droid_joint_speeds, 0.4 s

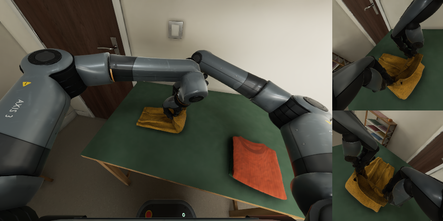R joints 70 49 -53 87 102 -78 -29, 601 -82 128, -14 -11 -98, 16 98 -13, 0, tips 14 41 121, 23 47 124, 6 56 123, -13 48 121. L joints 99 33 -83 93 -103 97 -47, 491 -47 128, 1 -18 -98, -62 -78 13, 0, tips 12 -50 120, 23 -45 123, 6 -65 123, -13 -52 121. Torso joints 527. Base. Head 0 46. Camera 131 0 523, 70 0 -72, 0 -100 0

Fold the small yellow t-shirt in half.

[0.16, -0.23, -0.14, -0.18, -0.06, 0.02, 0.10, 1.00, 0.000, 0.000, 0.000, 0.000, 0.000, 0.000, 0.000, 0.000, 0.000, 0.000, 0.000, 0.000, -0.08, 0.31, -0.01, 0.20, -0.01, -0.09, -0.10, 1.00, 0.000, 0.000, 0.000, 0.000, 0.000, 0.000, 0.000, 0.000, 0.000, 0.000, 0.000, 0.000, 0.003, 0.000, 0.000, 0.000, 0.00, 0.00]
